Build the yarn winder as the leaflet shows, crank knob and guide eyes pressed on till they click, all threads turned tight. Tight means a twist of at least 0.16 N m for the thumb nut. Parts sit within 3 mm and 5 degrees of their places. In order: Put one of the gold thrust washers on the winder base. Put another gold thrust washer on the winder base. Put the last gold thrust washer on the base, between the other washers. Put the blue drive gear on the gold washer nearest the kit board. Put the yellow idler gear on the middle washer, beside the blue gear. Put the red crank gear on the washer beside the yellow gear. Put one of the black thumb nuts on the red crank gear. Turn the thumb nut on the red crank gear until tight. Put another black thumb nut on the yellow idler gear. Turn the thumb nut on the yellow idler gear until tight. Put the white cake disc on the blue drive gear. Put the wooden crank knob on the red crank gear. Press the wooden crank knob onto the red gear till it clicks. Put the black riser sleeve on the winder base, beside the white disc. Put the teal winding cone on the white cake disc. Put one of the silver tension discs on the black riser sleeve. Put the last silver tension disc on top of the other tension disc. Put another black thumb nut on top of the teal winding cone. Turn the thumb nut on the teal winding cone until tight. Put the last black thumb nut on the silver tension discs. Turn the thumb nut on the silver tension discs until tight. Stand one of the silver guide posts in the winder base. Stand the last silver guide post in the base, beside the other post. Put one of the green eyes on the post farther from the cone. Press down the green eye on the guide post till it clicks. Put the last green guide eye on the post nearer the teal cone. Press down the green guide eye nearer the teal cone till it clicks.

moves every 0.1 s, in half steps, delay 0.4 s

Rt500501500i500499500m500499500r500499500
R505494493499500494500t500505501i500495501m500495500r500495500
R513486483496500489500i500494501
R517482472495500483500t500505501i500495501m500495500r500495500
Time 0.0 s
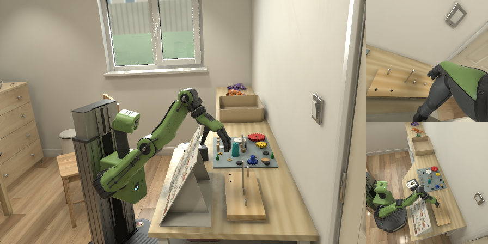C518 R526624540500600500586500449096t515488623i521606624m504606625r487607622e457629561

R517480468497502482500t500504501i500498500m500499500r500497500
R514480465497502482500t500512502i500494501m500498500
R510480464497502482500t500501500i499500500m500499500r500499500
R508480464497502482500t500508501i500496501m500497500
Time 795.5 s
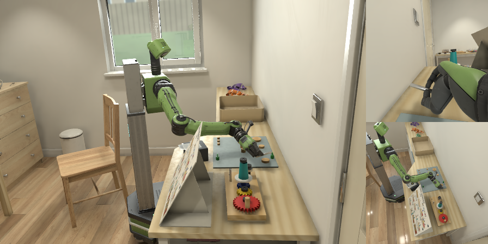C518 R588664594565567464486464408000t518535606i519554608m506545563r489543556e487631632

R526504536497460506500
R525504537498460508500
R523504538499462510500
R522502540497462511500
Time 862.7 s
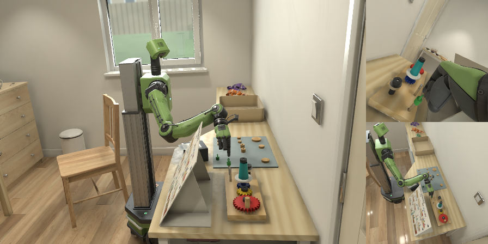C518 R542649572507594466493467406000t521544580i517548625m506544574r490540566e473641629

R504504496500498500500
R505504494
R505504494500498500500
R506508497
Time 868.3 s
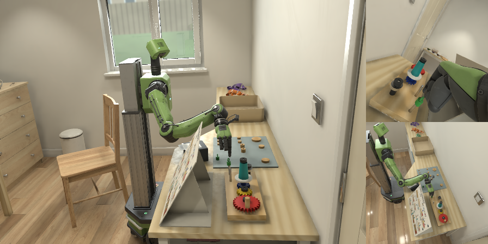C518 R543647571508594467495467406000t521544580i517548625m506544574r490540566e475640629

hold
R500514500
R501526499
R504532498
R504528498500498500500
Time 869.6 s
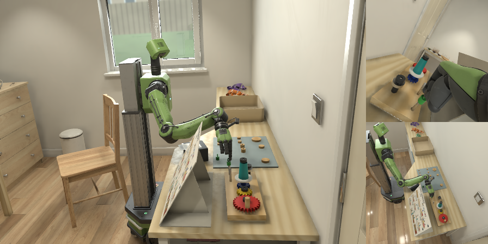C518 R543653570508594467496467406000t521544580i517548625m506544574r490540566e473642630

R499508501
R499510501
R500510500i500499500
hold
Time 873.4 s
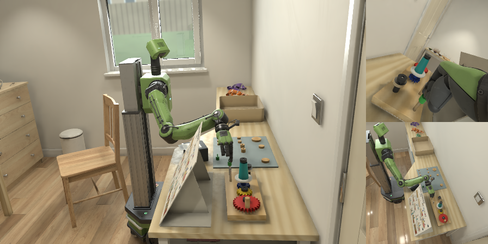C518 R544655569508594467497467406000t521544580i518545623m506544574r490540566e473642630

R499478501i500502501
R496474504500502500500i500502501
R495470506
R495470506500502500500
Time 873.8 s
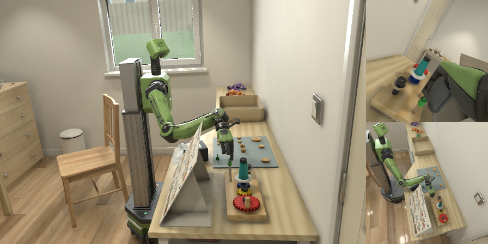C518 R545652569509594467498467406000t521544580i518546624m506544574r490540566e475641630

R494480503500502500500
hold
R500500500
hold
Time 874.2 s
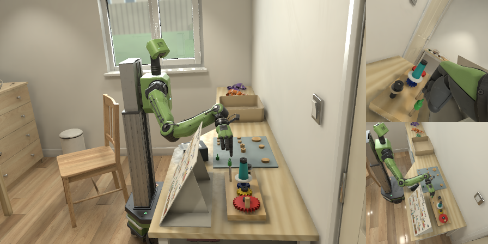C518 R544647569508594467497467406000t521544580i518547624m506544574r490540566e475640629

R501502501
R499510507
R497518509500502500500
R496520510
R497518509
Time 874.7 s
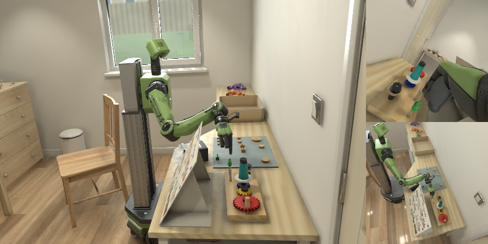C518 R544645569508594467496467406000t521544580i518547624m506544574r490540566e476639629

R499516507
R500512506
R500510503
R500510500
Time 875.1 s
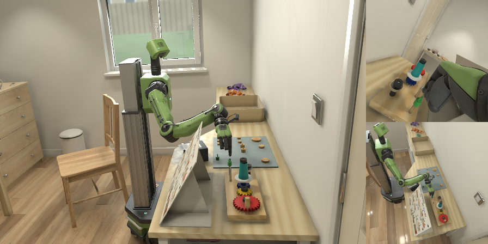C518 R543649571508594467495467406000t521544580i518547624m506544574r490540566e474640629

R500508500
R500508500
Ri499501500
hold
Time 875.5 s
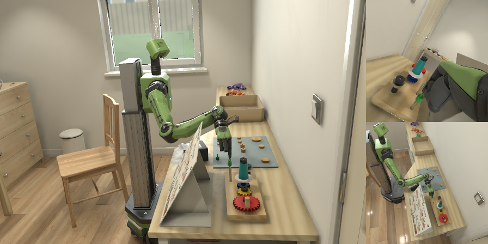C518 R543651572508594466495467406000t521544580i518547624m506544574r490540566e473641630

R500504497
R500504497i499502501
R498504496
R500504494
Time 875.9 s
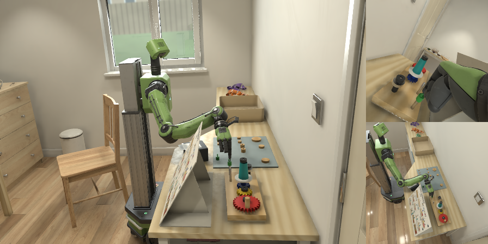C518 R543652572508594466495467406000t521544580i517547624m506544574r490540566e473642630

R498504493
R500504494
R498504496500502500500
Ri500499500
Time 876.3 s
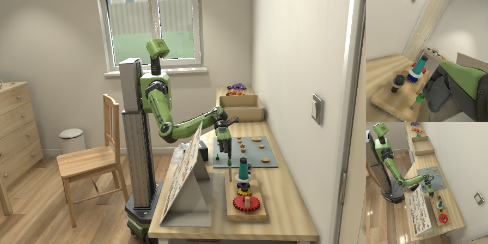C518 R543652571508594466495467406000t521544580i517548625m506544574r490540566e473642630

R499500499
R501496499
R501492499
R500490500
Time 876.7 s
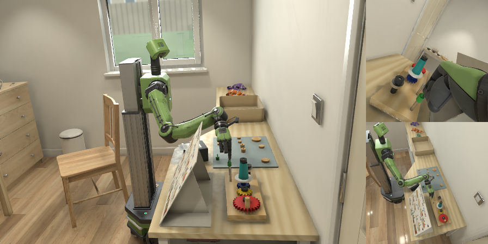C518 R543652570508594466494467406000t521544580i517549625m506544574r490540566e473641630

R499484501
R500480500
R500476500
R500474500
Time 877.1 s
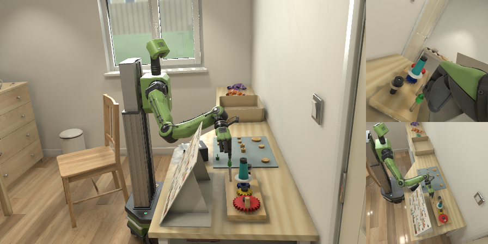C518 R543651570508594467494467406000t521544580i517547624m506544574r490540566e474641629

R500482500
hold
hold
R500500500500500500500
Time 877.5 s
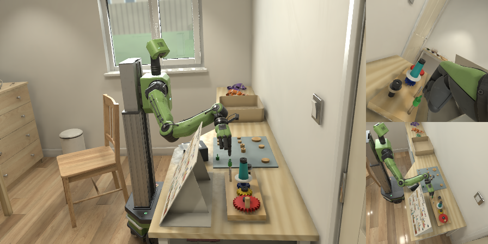C518 R543647570508594466494467406000t521544580i517547624m506544574r490540566e474640629

hold
R501494501
R501486501e500488500
R500478500e500476500
R499470501e499466501
R499462501e500460500
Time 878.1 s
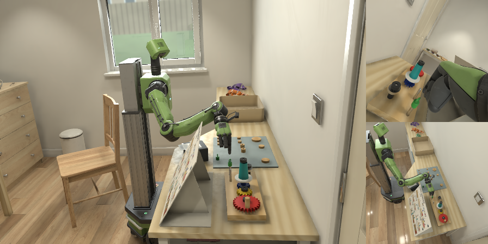C518 R543645570508594466494467406000t521544580i517547624m506544574r490540566e475639629

R501452501e500454500
R500444500e503450500
R500444500e503450500
R500448500e503452500
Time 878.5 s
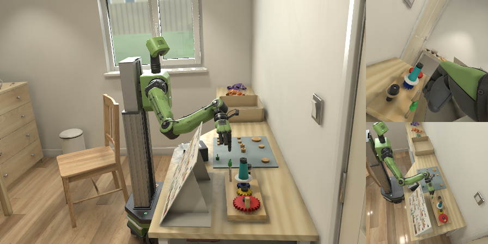C518 R543641570508594467494467406000t521544580i517547624m506544574r490540566e475635629

R500454500e500454500
R500452500e500454500
R499454501e500454500
R500454503e500456500
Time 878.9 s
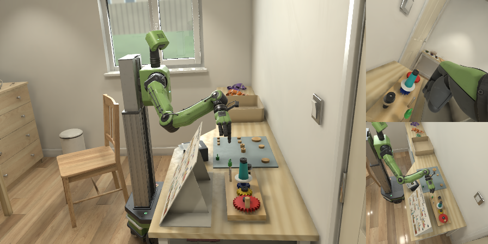C518 R543630570508594467494467406000t521544580i517547624m506544574r490540566e475625629

R501458501e500458500
R500456500e500456500
R500456500e500456500
R500454500e500456500
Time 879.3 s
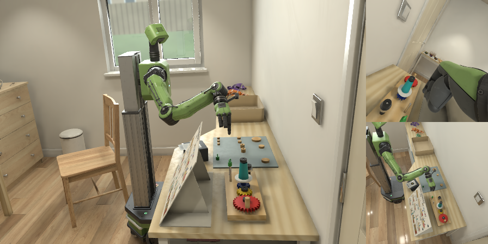C518 R543621570508594467494467406000t521544580i517547624m506544574r490540566e475615629

R500456500e500456500
R500454500e500456500
R500458500e500458500
R501458501e500458500
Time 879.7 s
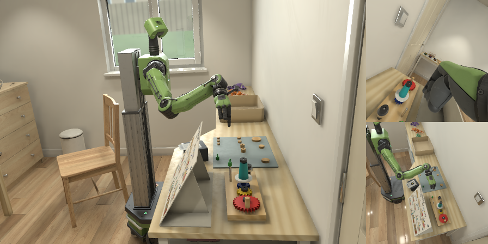C518 R543612570508594467494467406000t521544580i517547624m506544574r490540566e475606629

R501458501e500458500
R501456501e500456500
R499454501e500454500
R499454501e500454500
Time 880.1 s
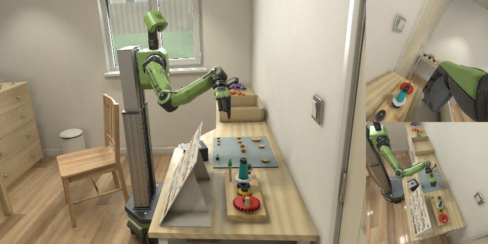C518 R543603570508594467494467406000t521544580i517547624m506544574r490540566e476597629

R500456500e500456500
R500456500e500456500
R500456500e500456500
R500454500e500456500
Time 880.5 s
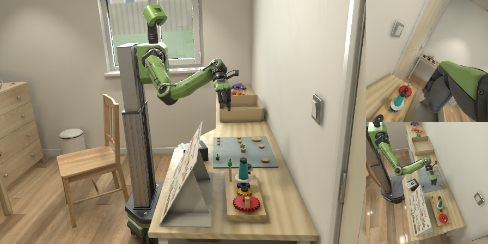C518 R543594570508594467494467406000t521544580i517547624m506544574r490540566e476588629

R500456500e500456500
R501462501e499458501
R501472501e496464502
R500482500e497476500
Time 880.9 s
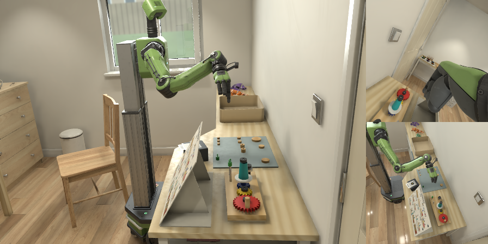C518 R543585570508594467494467406000t521544580i517547624m506544574r490540566e475579629

R500492500
hold
hold
hold
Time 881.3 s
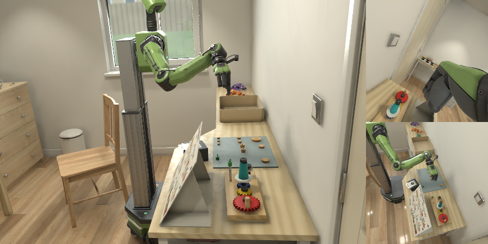C518 R543577570508594467494467406000t521544580i517547624m506544574r490540566e475571629

hold
Rt500500501i500502501
Rt499500512i499511503m500500508
Rt497486535i500533505m499505527
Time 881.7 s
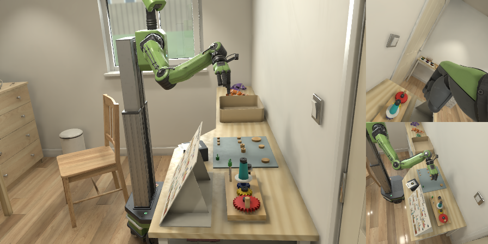C518 R543576570508594467494467406000t521544580i517547624m506544574r490540566e475570629

Rt495459542i504548501m499538547
Rt495447528i505539498m500560540
Rt497457508i506528495m502554520
Rt499481499i504515496m502526504
Rt500494499m501510500
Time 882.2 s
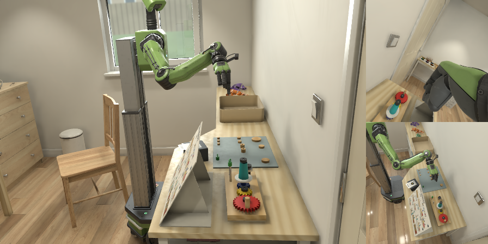C518 R543576570508594467494467406018t518531615i517577629m505551605r490540566e475570629

Rt500497499
hold
hold
Rt500499500
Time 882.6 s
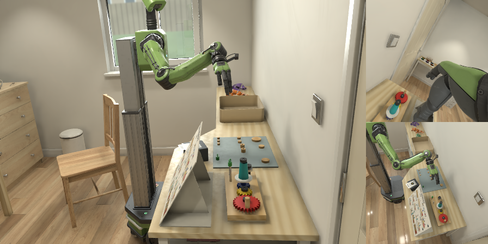C518 R543576570508594467494467406096t515490624i523601626m506603626r490540566e475570629

hold
hold
R503522511501498501500t500507501i500498500m500497499
R505546524503498503500t500512501i500490500m500489499
R505566532504496504500t500513501i500490500m500488500
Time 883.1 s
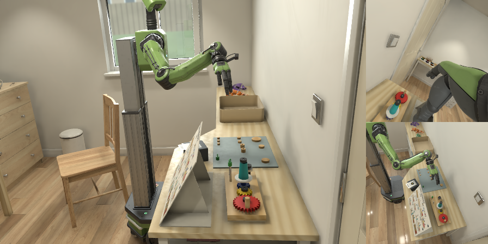C518 R543576570508594467494467406096t515488623i523603625m506607626r490540566e475570629

R505574535504496504500t500513500i500493499m500487500
R503582538507496504500t500513500i500492499m500487500
R501586542507496504500t500513500i500489500m500488500
R500586544507494504500t500513500i500489500m500488500
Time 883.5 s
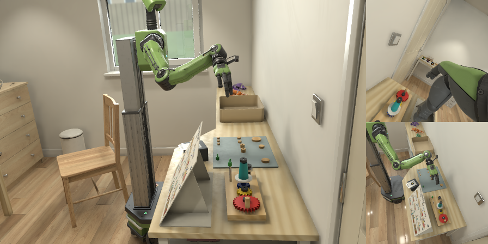C518 R544582573507594468496468405086t515497624i523595627m506599625r490540566e474573630

R499586545507494501500t500511500i500488500m500488500
R496586545507494501500t500509500i500488500m500488500
R493584545509494503500t500499500i500499500m500499500
R492584547510494501500t500506499i500497499m500497499r500500498
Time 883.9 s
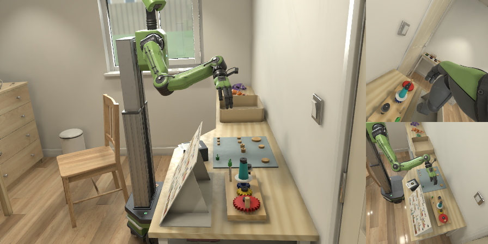C518 R544597580505596471499471404060t515510624i523586625m506585625r490540566e471579633

R490584548510492501500t500503500i500496500m500497500r501500500
R487584548510492501500i500495500r500500501
R485582549510492501500i501500500m500499500r500500501
R483582550510492498500t500508498i500497499m500496499r500500498
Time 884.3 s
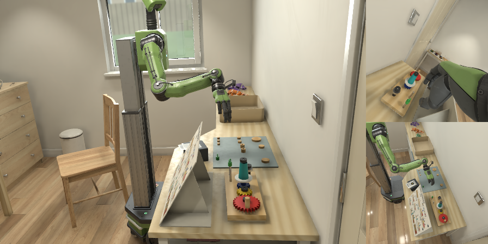C518 R542616590505597478504477403039t515520624i523574626m506574625r490540566e465588638

R480582550510492498500t500503500i500498500m500498500r500500499
R479582549511492500500t501508498i499495499m500496499r500500498
R478580550511492500500t500496501i500501501m500501501r500500501
R479576549511492500500
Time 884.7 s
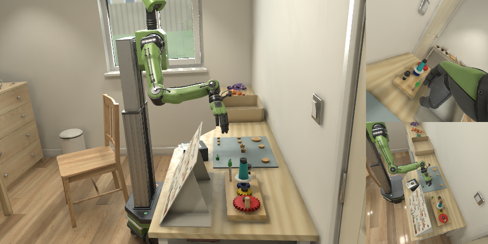C518 R540631599505599484509483402031t515524624i523570625m506570625r490540566e461594642

R480570544511490500500
R481560537508490500500m500501500
R483554533508492500500
R489544526507492501500
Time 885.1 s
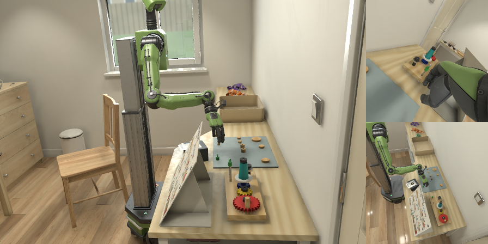C518 R535648609507599492515491402022t516530623i523567625m506567625r490540565e454599647

R492536520504492501500
R496520510
R499508504
R501500501500500500500
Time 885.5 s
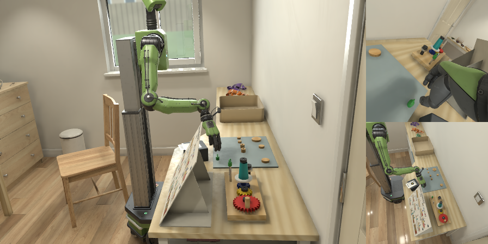C518 R531661617507600499521497402029t515525624i523569626m506569625r490540566e449603652

hold
hold
hold
hold
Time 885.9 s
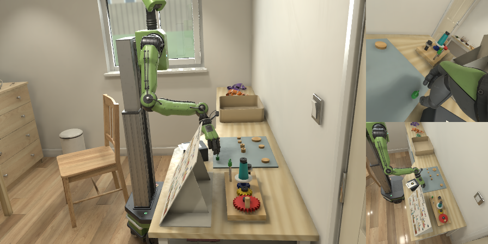C518 R530666620507600502525500403030t515525624i523569626m506569625r490540566e448605654

R501500501
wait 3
R503510503500492500500
R506522505500484500500
R509530505500480500500
R510530504500482500500
R509530503500484500500
R507526504500488500500
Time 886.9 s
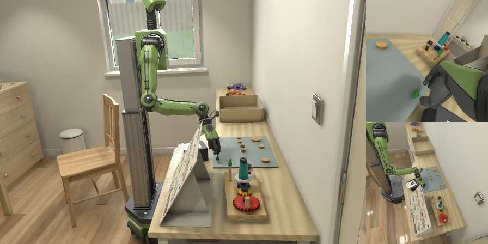C518 R531666620507600502526500404030t515525624i523569626m506569625r490540566e448605654

R506520503500490500500
R504514501500494500500
R503508500500496500500
hold
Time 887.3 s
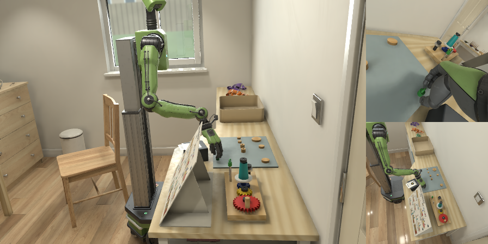C518 R533673621506600503538500408030t515525624i523569626m506569625r490540566e449606656

hold
Rt500504500i500494500m500496500
Rt500505500m500495500
Rt500505500i500493499m500495500
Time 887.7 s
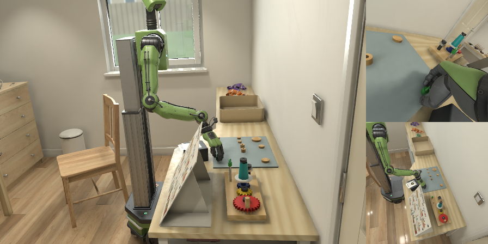C518 R534676622506600503543500410030t515525624i523569626m506569625r490540566e450607657

Rt500504500i500493499m500495500
Rt500504500i500494500m500495500
Rt500504500m500495500
Rt500504500i500495500m500495500
